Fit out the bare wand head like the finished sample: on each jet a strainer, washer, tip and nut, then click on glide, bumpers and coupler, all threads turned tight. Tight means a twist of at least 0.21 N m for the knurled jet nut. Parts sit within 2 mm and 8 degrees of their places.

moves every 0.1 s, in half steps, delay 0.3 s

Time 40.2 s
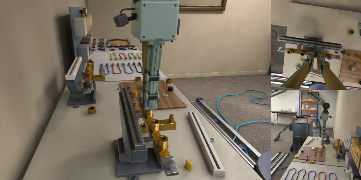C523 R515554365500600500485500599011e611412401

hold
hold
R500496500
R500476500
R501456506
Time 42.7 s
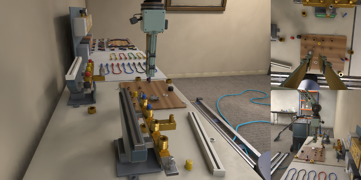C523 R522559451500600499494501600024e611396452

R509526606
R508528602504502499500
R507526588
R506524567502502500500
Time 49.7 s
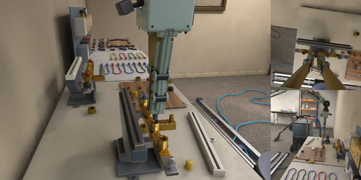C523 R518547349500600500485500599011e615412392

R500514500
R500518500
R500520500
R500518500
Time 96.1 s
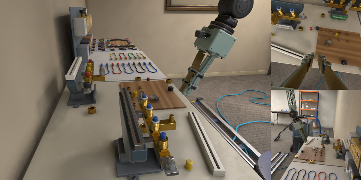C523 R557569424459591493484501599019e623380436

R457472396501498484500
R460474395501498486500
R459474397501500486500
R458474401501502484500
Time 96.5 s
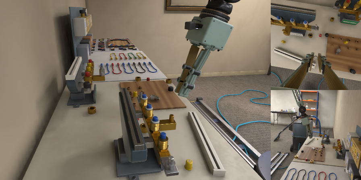C523 R547562403471595494482501598019e628378424

R460472401501502484500
R458474401501502484500
R457472398501502486500
R457474398501502488500
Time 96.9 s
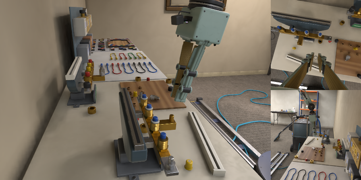C523 R539556382483598497483500598019e627383412

R457474398500502490500
R455474398500502492500
R455478398499502494500
R458482403499500496500
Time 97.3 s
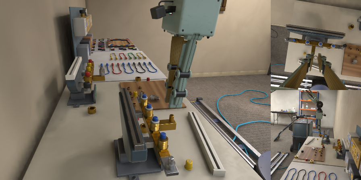C523 R530550361494600500484500599019e623394400

R461492409
R468506430498500502500
R479520456498500502500
R487524483
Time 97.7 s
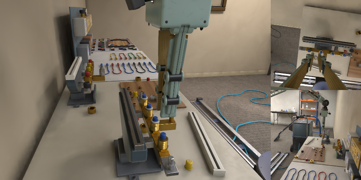C523 R521544340501600501485499599019e618410388

R495520497
R498512500
R500508500
hold
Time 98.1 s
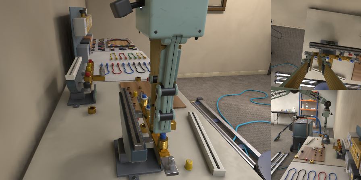C523 R517548332501600501485499599019e615422382

hold
hold
hold
R500502502
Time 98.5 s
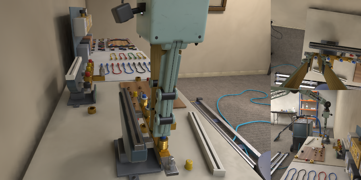C523 R518549332500600500485500599019e615422382

hold
hold
hold
R502504502
R502506502
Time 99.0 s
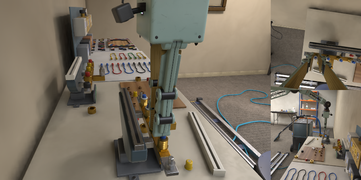C523 R518549332500600500485500599019e615422383

R502508500
R500510500
R500512500
R500510500
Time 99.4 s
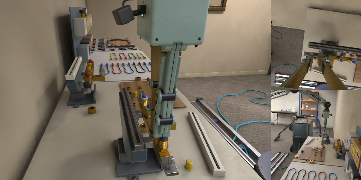C523 R518550332500600500485500599019e615421383

R500506500
hold
hold
hold
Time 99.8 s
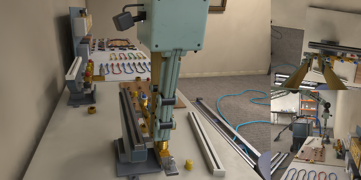C523 R518552332500600500485500599019e614423382

hold
hold
R500498500
hold
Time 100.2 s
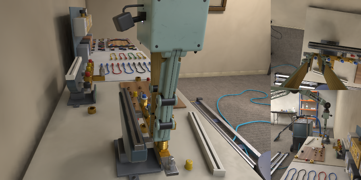C523 R518552332500600500485500599019e614423382

hold
hold
R500506500
R500510500
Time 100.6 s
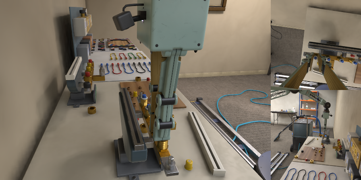C523 R518552332500600500485500599019e615422382

R500512500
R500508500
hold
hold
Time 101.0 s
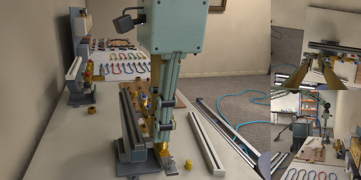C523 R518554332500600500485500599019e614423382

R498502502500500500509
hold
hold
R500502500
R500496500
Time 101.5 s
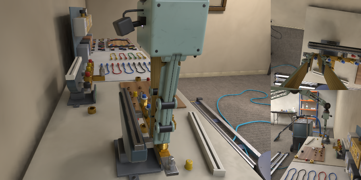C523 R518554332500600500485500599019e614424382

R500480508
R497464524500496500500
R492460556500482500500
R487472585500468500500
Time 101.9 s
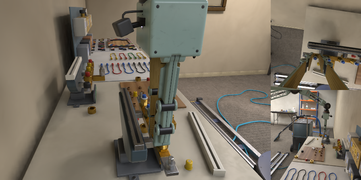C523 R518554332500600500485500599029e614424382

R483484605498454500500
R484488611498446498500
R484492611500440498500
R484494611502436498500
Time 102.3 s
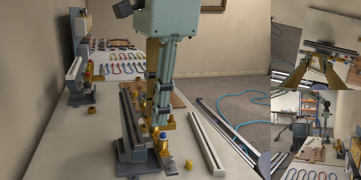C523 R516548343499600500473499596029e614416389

R484492609502434500500
R483494607502434500500
R485494603502434500500
R484496603502434500500
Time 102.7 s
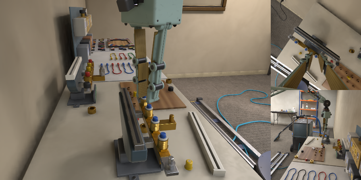C523 R513546366500600499436501577029e612409403

R485500605502434498500
R484508603502434500500
R487536589502434500500
R491564570502436500500
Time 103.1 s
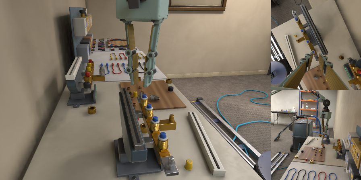C523 R510544388500600499408500538029e611405416

R496592526504442501500
R502600490504448501500
R504590472503460503500
R503574476502474502500
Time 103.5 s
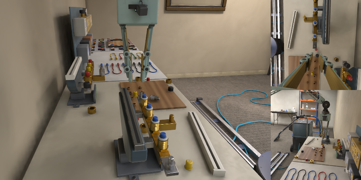C523 R507551407501600499400500491029e607407426

R503546486500488502500
R502530492500496502500
R502516498
R500508498
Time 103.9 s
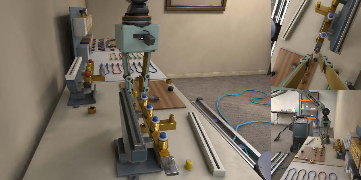C523 R507570404501600500408501462029e602418423

R498504500
hold
hold
R500518500
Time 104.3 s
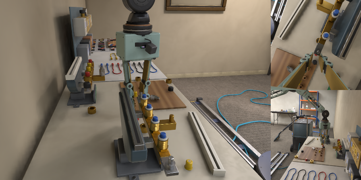C523 R507574403500600500408500460029e601421422

R498536500
R498546500
R498540500
R500526500
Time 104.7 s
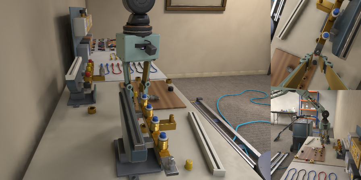C523 R507576403500600500408500460029e601421422

R500518500
R500506500
hold
hold
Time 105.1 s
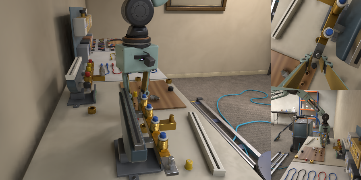C523 R507584403500600500408500460029e599427422

hold
R500500500500500500484
hold
hold
hold
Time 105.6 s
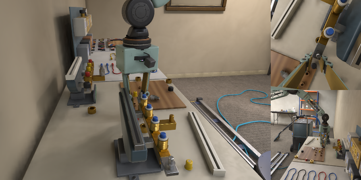C523 R507584403500600500408500460029e599428422

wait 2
R500496500
R500478502
R499454504
R497428514
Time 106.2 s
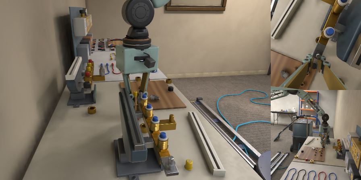C523 R507584403500600500408500460015e599428422

R493412521
R493398521500506498500
R495396513500514498500
R502408490500534498500
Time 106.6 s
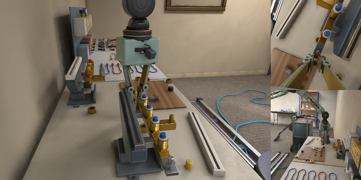C523 R507576404499600500408499460015e601421423

R507428467500554498500
R514448448500564498500
R515460442500564498500
R518470438500564498500
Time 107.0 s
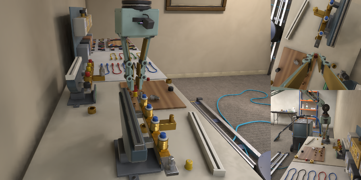C523 R506555406499600499404499471015e606409425

R517476434500564498500
R519484432500558498500
R518492436498548500500
R512506456498532500500
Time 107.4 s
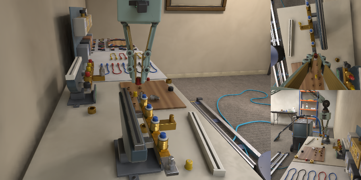C523 R509546395499600500402499518015e610404419

R505516477498514500500
R501522494498504500500
R500516500
R500508500
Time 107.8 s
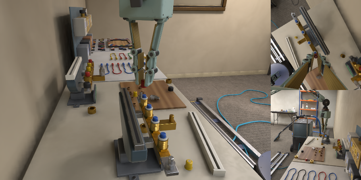C523 R512544382500600501414499551015e612404411

hold
hold
R500500500
hold
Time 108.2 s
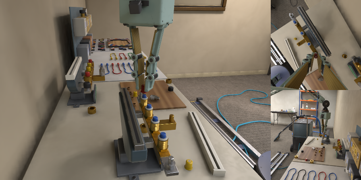C523 R512547381500600500415500552015e611405411

hold
R500502500
R502504502
R502508502
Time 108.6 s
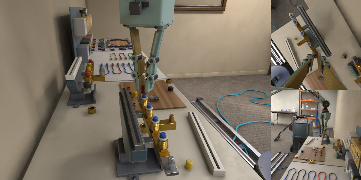C523 R513548381500600500415500552015e611406411

R500508500
R498510500
R500512500
R500512500
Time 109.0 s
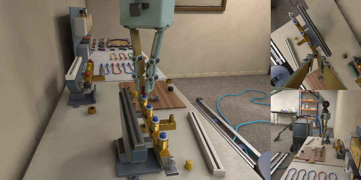C523 R513548382500600500415500552015e611406411

R500512500
hold
hold
R500502500500500500513
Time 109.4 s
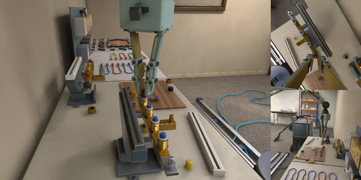C523 R513551382500600500415500552015e611407411

hold
hold
hold
R500496500
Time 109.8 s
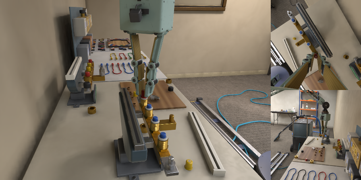C523 R513551382500600500415500552016e610407411

R500478500
R503458497
R517444479500506500500
R532446456500512500500
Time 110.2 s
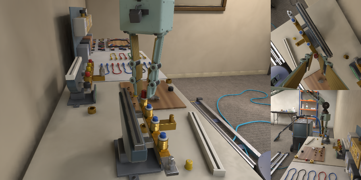C523 R513551382500600500415500552029e610407411

R550462433500516498500
R558484421500520498500
R562504415500522498500
R564514416500524498500
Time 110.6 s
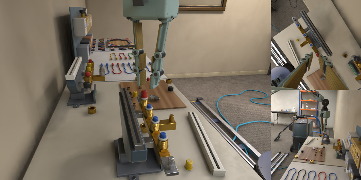C523 R516542377499600499417500556029e615400409

R561526417500524498500
R556544424500524498500
R547566437498524498500
R537582451498522500500
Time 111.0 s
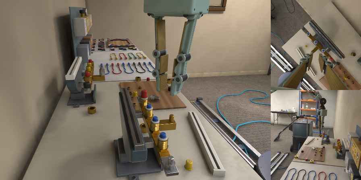C523 R528541360500600500427500568029e622395399

R523592470498520500500
R512594484498518500500
R503582495498514500500
R502562498498508500500
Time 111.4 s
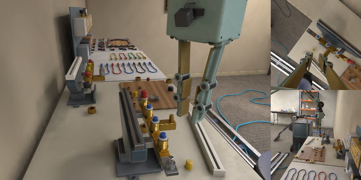C523 R538553347500600501440499580029e624400389

R500540500
R500524502498500502500
R500512500
R500508500
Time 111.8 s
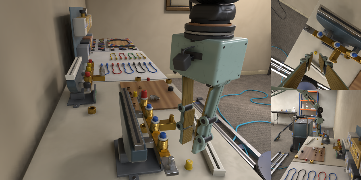C523 R540570344501600501448500586029e620410385

hold
hold
hold
R500518500
